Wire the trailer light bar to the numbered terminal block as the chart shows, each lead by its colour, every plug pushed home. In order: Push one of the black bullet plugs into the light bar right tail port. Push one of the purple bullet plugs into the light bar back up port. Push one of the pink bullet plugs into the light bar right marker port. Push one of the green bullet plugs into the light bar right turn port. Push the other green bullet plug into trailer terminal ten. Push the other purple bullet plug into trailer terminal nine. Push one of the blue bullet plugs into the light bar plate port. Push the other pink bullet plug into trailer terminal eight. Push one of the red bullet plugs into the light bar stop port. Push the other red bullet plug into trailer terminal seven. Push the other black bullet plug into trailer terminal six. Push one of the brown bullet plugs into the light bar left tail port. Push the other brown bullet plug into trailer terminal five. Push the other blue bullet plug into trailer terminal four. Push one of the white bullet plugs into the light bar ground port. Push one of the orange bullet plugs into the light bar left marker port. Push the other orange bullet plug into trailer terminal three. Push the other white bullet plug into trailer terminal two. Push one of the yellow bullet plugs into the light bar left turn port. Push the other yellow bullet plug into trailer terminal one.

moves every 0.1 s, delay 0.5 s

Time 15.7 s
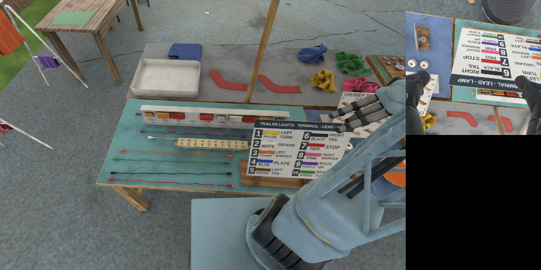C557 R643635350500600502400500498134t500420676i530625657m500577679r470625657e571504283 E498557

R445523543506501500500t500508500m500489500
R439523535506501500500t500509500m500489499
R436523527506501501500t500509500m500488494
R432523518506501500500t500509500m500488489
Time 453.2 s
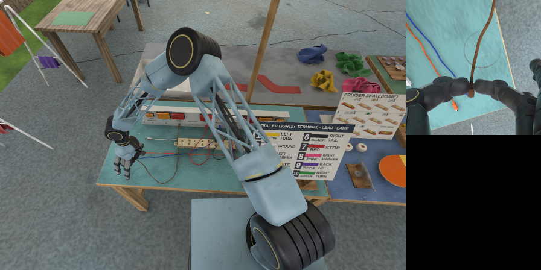C557 R414729359502600495459497409004t500483658i530594677m500510660r470594676e496580365 E498557

R536462493507468471500
R542465496510468472500
R551472502513468473500e479481470
R559481509515468475500e484484475
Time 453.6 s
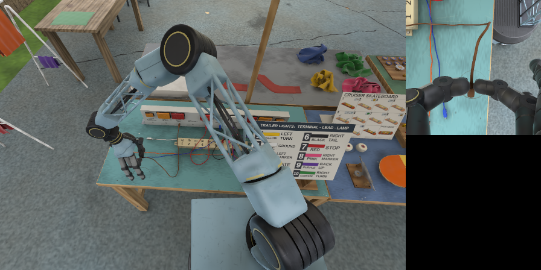C557 R428713354538593496500496400004t500483658i530594677m500510660r470594676e493577362 E498557

R564492516516470478500e487491482
R565503523516474482500e489499490
R562513529513481487500e494509502
R557523535e504514514
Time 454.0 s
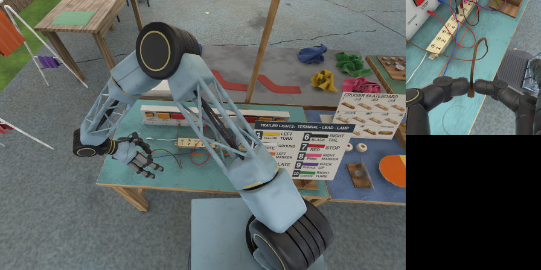C557 R444698352563573527542497409004t500483658i530594677m500510660r470594676e483568350 E498557

R553530539503496498500e513518524
R549536541501499500500e516523528
R544539542e516528529
R540543542e515532529
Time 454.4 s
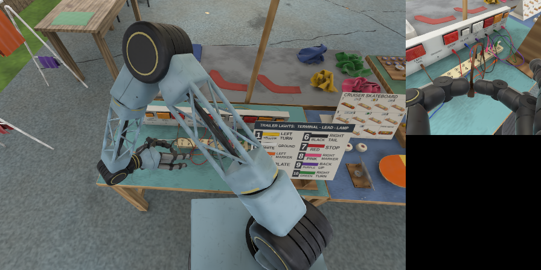C557 R469696360562546564573497432004t500483658i530594677m500510660r470594676e479564343 E498557

R536546542t500511494m500485491e514537528
R533549542e513541527
R529551541e512543525
R526552540e512544523
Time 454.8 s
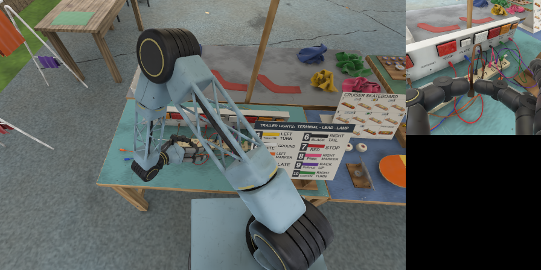C557 R489708375560541569576497435004t500483658i530594677m500510660r470594676e482570351 E498557

R522548536e509542518
R518540528e508535514
R511527518e506524509
R505514509
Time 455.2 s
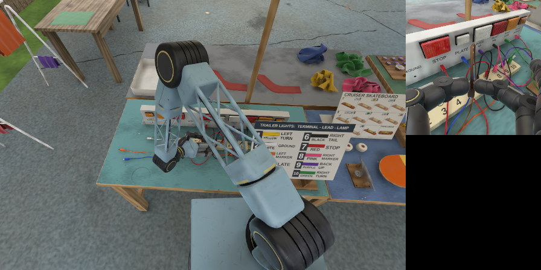C557 R504726392561541568576496435004t500483658i530594677m500510660r470594676e488585362 E498557

hold
Rt500508495m500488494
Rt500505496i500499500m500493496r500499500
hold
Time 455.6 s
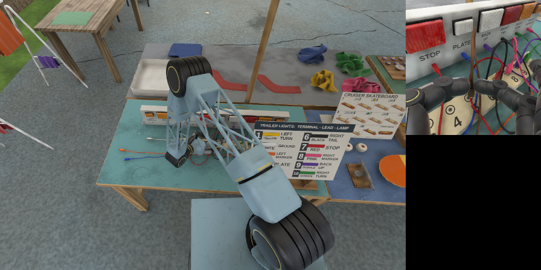C557 R512744404561541568576496435004t500483658i530594677m500511660r470594676e491601370 E498557

Ri500501500
R497499501502500500500t500505497m500492496r500501500
R489498503504501500500
R485501504505501500500
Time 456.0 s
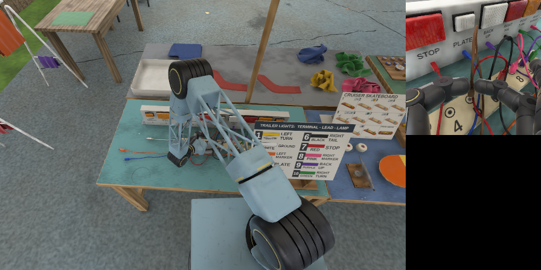C557 R512746406560541569576497435004t500483658i530594677m500511661r470594676e492604371 E498557

R489508503
R499511500
R507507497
R510501496e505503503
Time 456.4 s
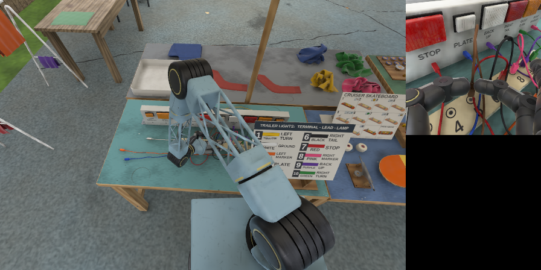C557 R512746406560540569576498435004t500483658i530595677m500511661r470594676e492604371 E498557

R512500495
R513500496
R513500496
hold
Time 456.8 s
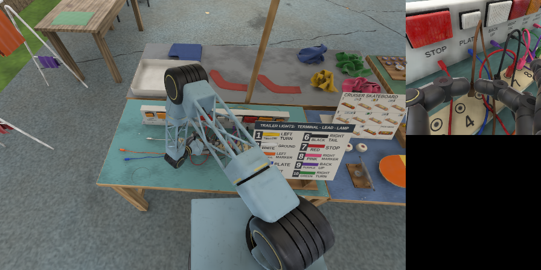C557 R509748407561538570576500435004t500483658i530595677m500511661r470594676e488609369 E498557

R497500501
R492500503
R493500502
hold
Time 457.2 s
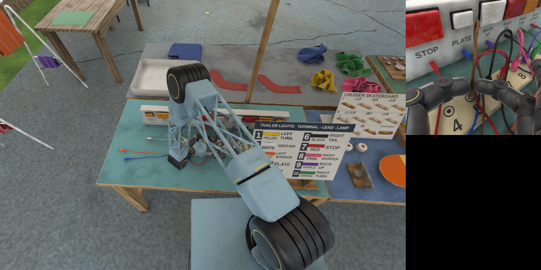C557 R513748405560538570576501435004t500483658i530595677m500511661r470594676e490609370 E498557

hold
hold
hold
R500502500501501500500
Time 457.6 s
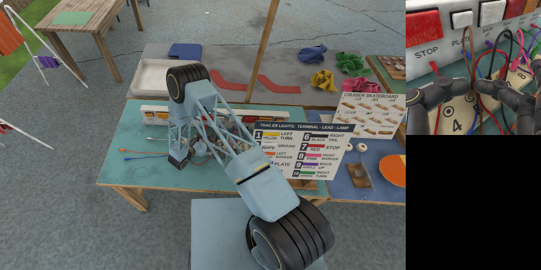C557 R513748405560538570576500435004t500483658i530595677m500511661r470594676e490609370 E498557

R501503500
R500503500
R500503500
Rt500506497m500490494
R501503500m500489493
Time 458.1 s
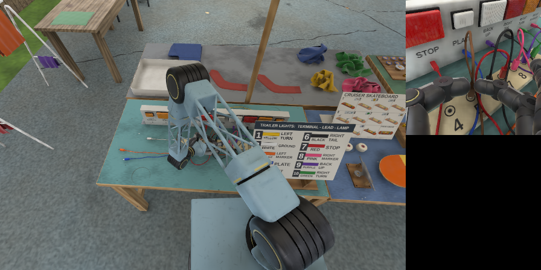C557 R512748405560538570576501435004t500483658i530595677m500511661r470594676e490609370 E498557

R500503500t500508496m500487492
R500504500m500486491
Rt500510495m500484491
R501503500m500484490
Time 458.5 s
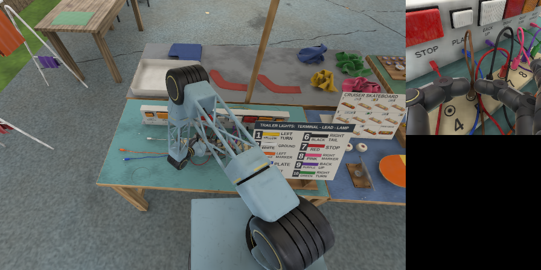C557 R512749406561537570575501434004t500483658i530595677m500511661r470594676e489610370 E498557

R501504500
Rt500510494
R500504500
hold
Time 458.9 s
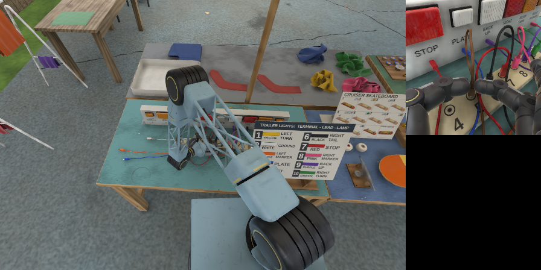C557 R512750406561537570575501434004t500483658i530595677m500511661r470594676e489611370 E498557

R501504500
R501504500
hold
R500504500
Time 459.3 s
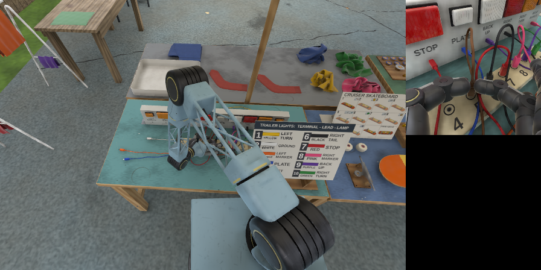C557 R512750406561537570575501434004t500483658i530595677m500511661r470594676e489611370 E498557

R500505500
hold
hold
R501504501
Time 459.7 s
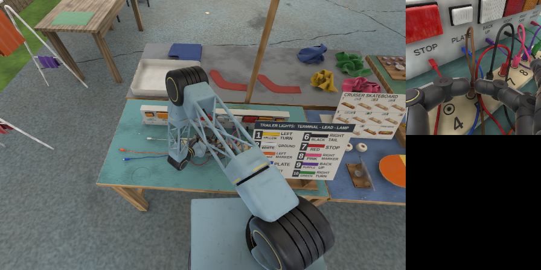C557 R512751406561537570575501434004t500483658i530595677m500511661r470594676e489611370 E498557

hold
hold
hold
R501503500
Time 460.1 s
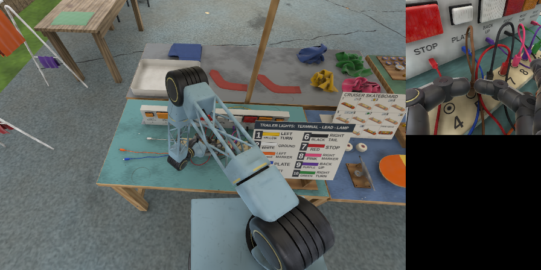C557 R512751405561537570575501434004t500483658i530595677m500511661r470594676e489612370 E498557

hold
hold
hold
R501503501
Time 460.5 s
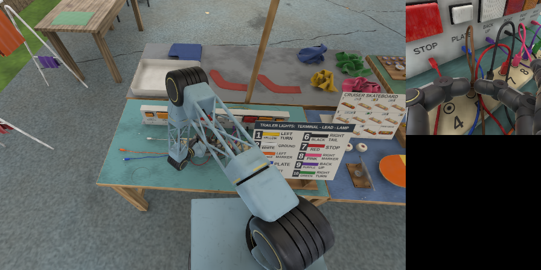C557 R512751405561537570575501434004t500483658i530595677m500511660r470594676e489612370 E498557

R501504501
hold
R501504500
R501504500
hold
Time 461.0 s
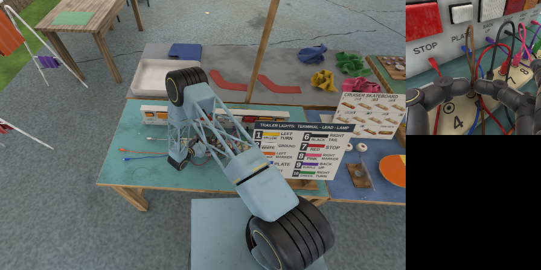C557 R512751405561537570575501434003t500484658i530595677m500511660r470594676e489612370 E498557

hold
R500500500t500509495i500501499r500501499
R501500500t500504497i500510494m500492494r500511495
Rt500497500i500517491m500504498r500517491
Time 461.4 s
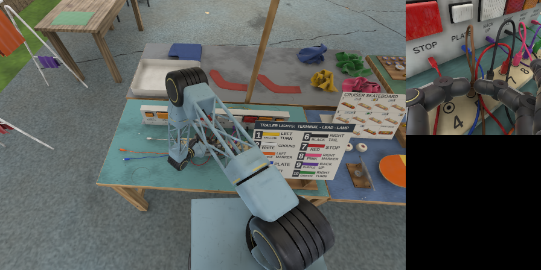C557 R512752405561537570575501434004t500483658i530595677m500511660r470594676e489612370 E498557

R501501500t500492501i500522487m500511500r500522487
Rt500492501i500518487m500513500r500516489
Rt500493501i500510492m500510501r500513490
Rt500497500i500505496m500504501r500508493
Rt500499500i500505496m500500501
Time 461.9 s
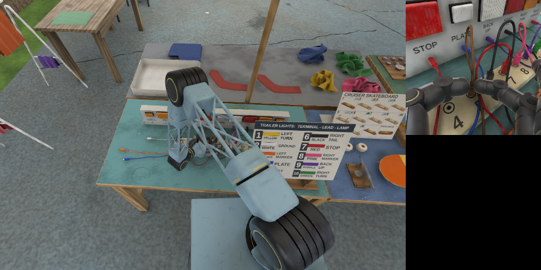C557 R512752405561537570575501434004t500483658i530600674m500511660r470600674e489612370 E498557

Ri500505496m500499500
Rt500501500i500505496
R499499499r500501499
R492493491
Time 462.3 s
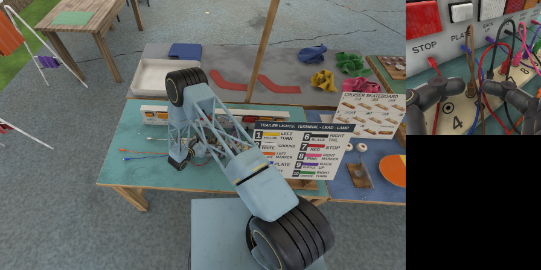C557 R513752405561537570575501434024t500475658i530618663m500523660r470621661e489613370 E498557

R483485481500499500500
R473473472499496500500e487475488
R467465468497493500500
R455466471493497503500
